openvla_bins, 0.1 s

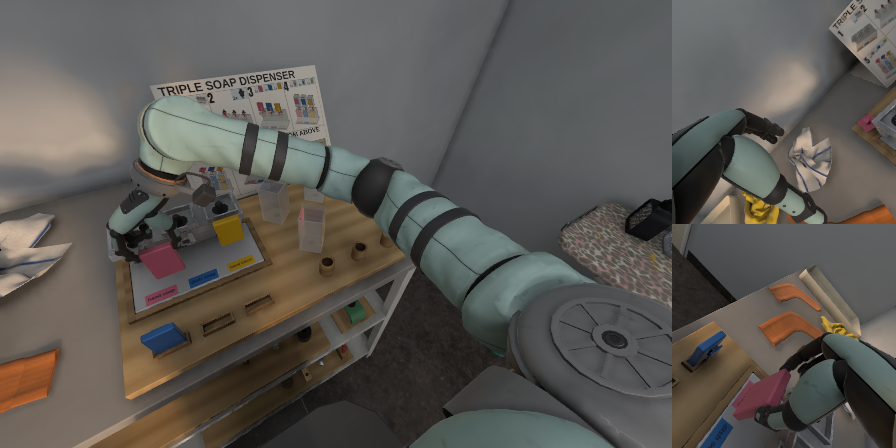R -288 42 427, -5 68 73, -85 35 -39, 27, tips 13 12 104, 13 67 105, 5 37 54. L -458 -52 180, -7 67 74, 51 66 -55, 81, tips 13 10 103, 18 -89 104, 3 -90 105. Base. Head -31 41. Camera 1369, 7 -67 -74

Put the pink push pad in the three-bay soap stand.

117 125 127 128 128 128 41 128 128 128 128 128 128 128 128 128 128 128 128 128 128 128 255 128 128 128 128 128 128 128 128 128 128 128 128 128 128
